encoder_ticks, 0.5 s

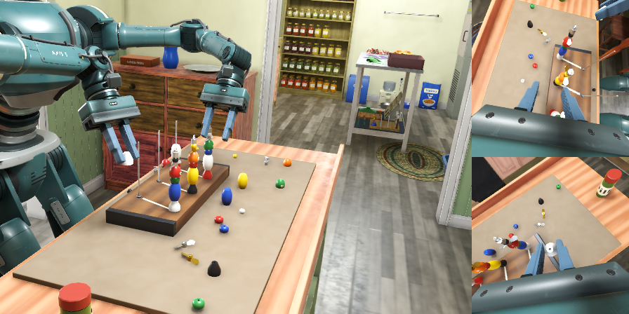R joints 103 50 -106 135 58 -92 110, 421 -214 188, 53 -24 -82, -41 -91 0, 24. L joints 94 27 -98 78 121 -61 -50, 532 16 190, -3 -57 -82, -100 6 0, 44. Torso joints 405. Base. Camera 873 -1000 508, -26 91 -33, 95 29 6
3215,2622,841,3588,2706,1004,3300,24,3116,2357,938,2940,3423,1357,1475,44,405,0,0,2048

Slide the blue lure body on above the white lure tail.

3254,2447,911,3599,2797,988,3323,0,2986,2237,963,2672,3433,1309,1234,44,405,0,0,2048
